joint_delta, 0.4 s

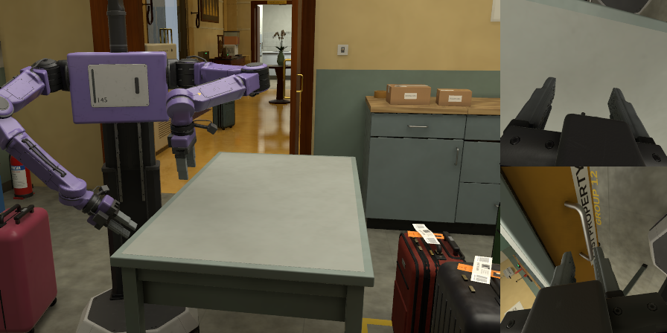R joints 75 26 52 89 -6 -14 -3, 414 31 98, -1 76 -65, -21 -63 -74, 28. L joints 91 53 80 108 -50 -110 -18, 439 219 294, -19 7 -98, -93 31 21, 74. Torso joints 799. Base. Camera 1878 194 682, -96 15 -26, 15 99 0

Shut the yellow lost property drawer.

R622592448623505478529500 B500500500
